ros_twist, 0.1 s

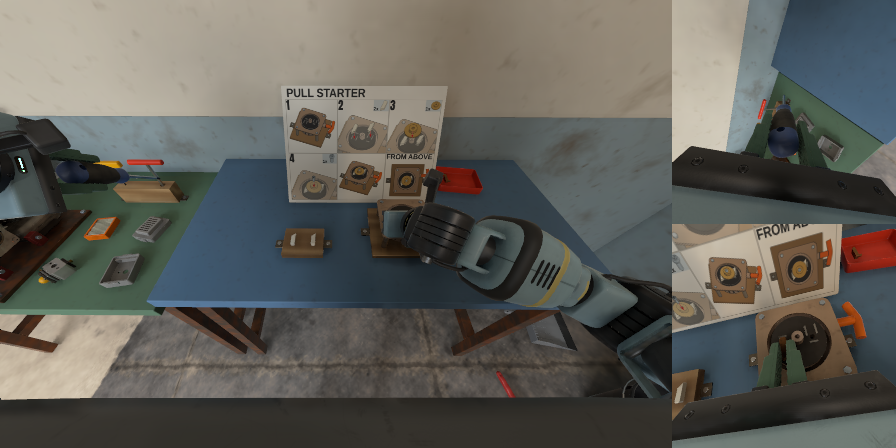R 550 -149 81, 73 -1 -68, -1 -100 0, 9. L 488 382 256, 75 11 -65, -64 -12 -76, 33. Base. Head 0 50. Camera 203 0 473, 64 0 -76, 0 -100 0

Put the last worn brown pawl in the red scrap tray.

right_twist: {linear: {x: 0.010, y: 0.000, z: 0.030}, angular: {x: 0.00, y: 0.00, z: 0.00}}
right_gripper: {position: 0.000}
left_twist: {linear: {x: 0.000, y: 0.000, z: 0.000}, angular: {x: 0.00, y: 0.00, z: 0.00}}
left_gripper: {position: 0.024}
cmd_vel: {linear: {x: 0.000, y: 0.000}, angular: {z: 0.00}}
head: {pan: 0.00, tilt: 0.00}
